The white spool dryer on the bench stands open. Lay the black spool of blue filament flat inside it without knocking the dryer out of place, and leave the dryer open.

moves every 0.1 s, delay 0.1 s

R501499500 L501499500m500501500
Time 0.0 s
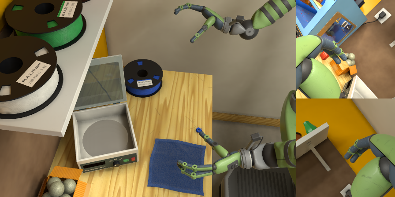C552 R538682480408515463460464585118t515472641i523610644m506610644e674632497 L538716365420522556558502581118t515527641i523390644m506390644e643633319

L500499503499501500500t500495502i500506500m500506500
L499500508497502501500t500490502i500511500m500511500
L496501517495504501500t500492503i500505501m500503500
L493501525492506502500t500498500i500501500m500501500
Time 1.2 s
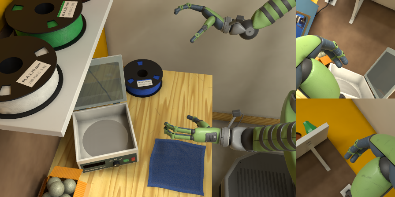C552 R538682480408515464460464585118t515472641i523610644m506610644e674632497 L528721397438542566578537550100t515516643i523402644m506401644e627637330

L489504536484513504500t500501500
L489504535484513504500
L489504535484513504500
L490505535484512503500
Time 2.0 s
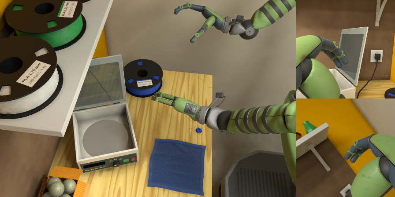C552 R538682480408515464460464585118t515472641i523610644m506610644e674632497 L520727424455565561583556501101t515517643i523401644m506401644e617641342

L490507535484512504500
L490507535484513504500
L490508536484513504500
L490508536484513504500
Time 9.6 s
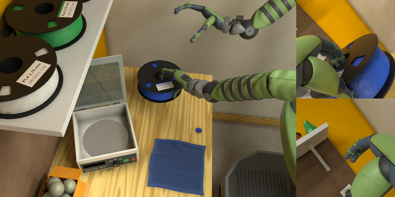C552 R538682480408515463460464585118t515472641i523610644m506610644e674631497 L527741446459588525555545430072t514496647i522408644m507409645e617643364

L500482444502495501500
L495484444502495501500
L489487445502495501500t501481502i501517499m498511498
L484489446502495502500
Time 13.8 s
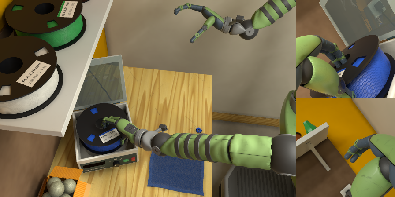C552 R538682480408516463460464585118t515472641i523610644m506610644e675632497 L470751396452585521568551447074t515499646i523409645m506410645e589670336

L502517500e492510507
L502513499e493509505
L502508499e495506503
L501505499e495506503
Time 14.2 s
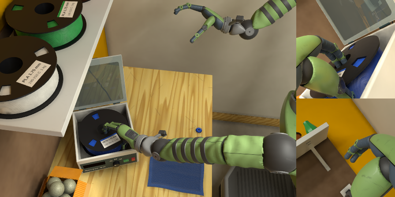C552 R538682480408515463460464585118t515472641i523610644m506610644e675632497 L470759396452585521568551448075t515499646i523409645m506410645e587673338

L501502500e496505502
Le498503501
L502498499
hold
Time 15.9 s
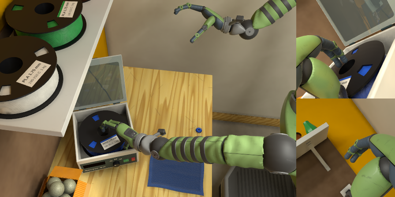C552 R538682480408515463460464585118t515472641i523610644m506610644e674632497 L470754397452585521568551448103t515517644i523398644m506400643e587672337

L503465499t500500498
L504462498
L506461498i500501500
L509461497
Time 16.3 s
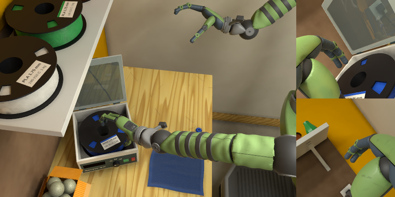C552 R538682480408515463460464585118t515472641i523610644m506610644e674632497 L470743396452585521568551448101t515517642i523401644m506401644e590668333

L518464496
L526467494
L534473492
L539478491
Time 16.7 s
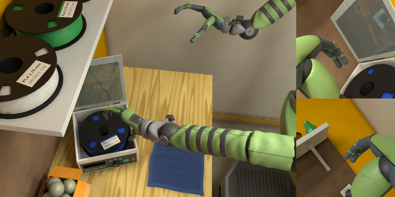C552 R538682480408515463460464585118t515472641i523610644m506610644e674632497 L479728394452585521568551448101t515517642i523401644m506401644e600657328

L540486491
L538490491
L533494492
L527496493
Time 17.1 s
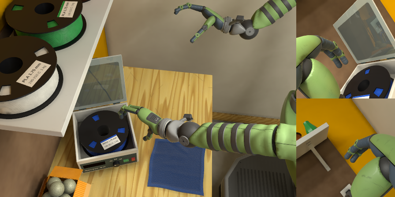C552 R538682480408515463460464585118t515472641i523610644m506610644e674632497 L493724391452585521568552448101t515517642i523401644m506401644e612646328

L519498495
L513499498
L507499499
hold
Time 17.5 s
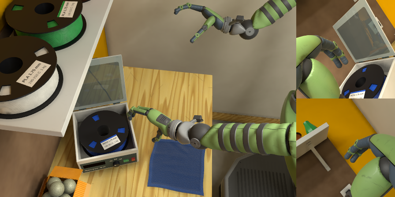C552 R538682480408515463460464585118t515472641i523610644m506610644e674632497 L498724389452585521568551448101t515517642i523401644m506401644e616644327

hold
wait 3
L502500500
hold
L502500500
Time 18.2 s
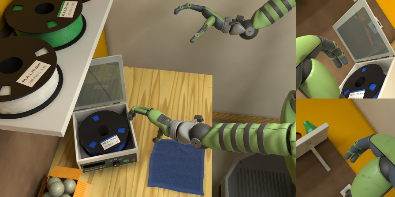C552 R538682480408515463460464585118t515472641i523610644m506610644e674632497 L498724389452585521568551448101t515517642i523401644m506401644e617644327

hold
hold
hold
hold
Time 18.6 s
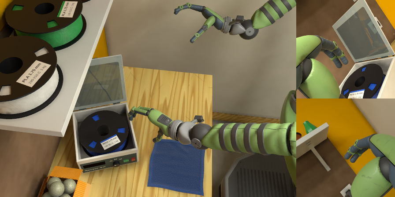C552 R538682480408515463460464585118t515472641i523610644m506610644e674632497 L498724389452585521568551448101t515517642i523401644m506401644e617644327

hold
hold
hold
hold
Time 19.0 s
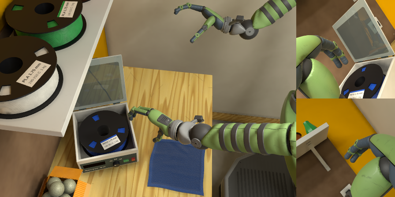C552 R538682480408515463460464585118t515472641i523610644m506610644e674632497 L498724389452585521568551448101t515517642i523401644m506401644e617644327

done
